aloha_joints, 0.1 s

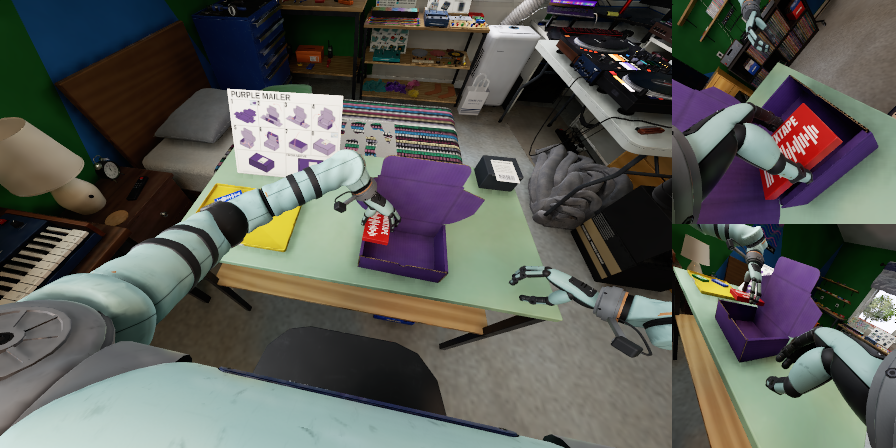R joints 66 100 -117 109 23 38 48, 334 -367 133, 3 47 -88, 83 48 29, 23, tips 13 21 104, 18 58 105, 4 57 105. L joints 56 20 -49 76 101 -82 -20, 467 -36 122, -1 1 -100, 7 100 1, 66, tips 13 0 106, 17 -79 107, 3 -78 105. Torso joints 321. Base. Head 10 52. Camera 94 11 640, 56 11 -82, 17 -98 -1
[0.983, 0.348, -0.861, 1.321, 1.759, -1.423, -0.356, 0.82, 0.013, 0.000, 0.106, 0.017, -0.079, 0.107, 0.003, -0.078, 0.105, 1.143, 1.748, -2.037, 1.896, 0.395, 0.666, 0.833, 0.29, 0.013, 0.021, 0.104, 0.018, 0.058, 0.105, 0.004, 0.057, 0.105, 0.321, 0.000, 0.000, 0.000, 0.176, 0.906]

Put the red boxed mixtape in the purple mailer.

[1.029, 0.221, -0.888, 1.210, 1.680, -1.359, -0.340, 0.63, 0.011, -0.014, 0.107, 0.017, -0.073, 0.108, 0.003, -0.067, 0.104, 1.143, 1.748, -2.036, 1.897, 0.396, 0.666, 0.832, 0.29, 0.013, 0.021, 0.104, 0.019, 0.057, 0.105, 0.004, 0.057, 0.105, 0.321, 0.000, 0.000, 0.000, 0.176, 0.906]
